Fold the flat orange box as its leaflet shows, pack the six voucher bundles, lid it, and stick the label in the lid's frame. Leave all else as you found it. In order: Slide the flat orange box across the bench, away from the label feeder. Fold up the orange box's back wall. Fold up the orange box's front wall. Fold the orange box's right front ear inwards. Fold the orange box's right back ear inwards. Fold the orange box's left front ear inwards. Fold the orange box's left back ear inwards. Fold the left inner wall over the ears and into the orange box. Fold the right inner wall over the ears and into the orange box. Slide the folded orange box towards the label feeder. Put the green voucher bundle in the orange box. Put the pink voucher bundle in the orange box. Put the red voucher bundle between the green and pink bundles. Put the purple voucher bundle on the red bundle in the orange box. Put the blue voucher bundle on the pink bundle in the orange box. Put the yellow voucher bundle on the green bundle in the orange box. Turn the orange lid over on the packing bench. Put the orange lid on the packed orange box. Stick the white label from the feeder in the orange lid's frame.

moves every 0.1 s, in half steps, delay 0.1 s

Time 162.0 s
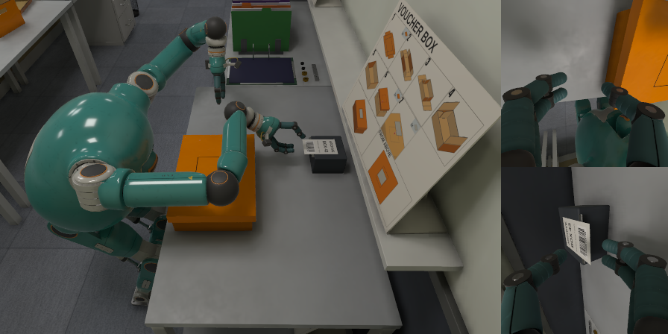C545 R536692468587550499450587501042t500470646i512529647m488529647e478664394 L469674513500596472499472404041t500529646i512471647m488471647e436655585

R532526501500500493500t500509497i500493498m500493498 Lt500489500i500512500m500512500
R532514499t500503500i500497500m500497500 Lt500491497i500507498m500507498
R525506498499500498500t500507498i500495499m500495499 Lt500497500i500503500m500504500
R516502499t500517494i500487496m500487496 Lt500493497i500505498m500506498
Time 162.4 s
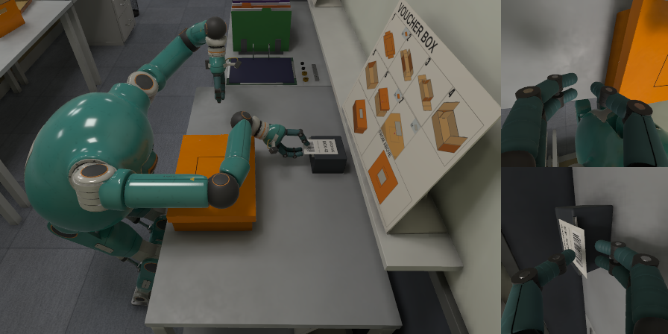C545 R543697468589546499454589501025t500479645i512521646m488521646e478667395 L469674513500596472499472404015t500516645i512483646m488484646e436655585

R509500499t500502500i500498500m500498500 Lt500485494i500512496m500513496
R504500500t500509497i500492498m500492498 Lt500498500i500502500m500502500
Rt500490504i500505503m500505503 Lt500494498i500505498m500506498
R500500500 Lt500509504i500495502m500494502
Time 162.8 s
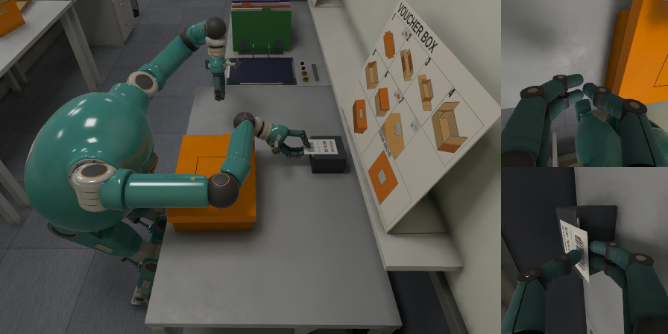C545 R544697468589545498455589500007t500489642i512514644m488514644e478668395 L469674513500596472499472404001t500508642i512490645m488491645e436655585

Rt500498503i500500502m500500502 Li500496502
Rt500503501i500496500m500496500 Lm500494502
Ri500495500m500495500
Rt500505500i500495500m500495500
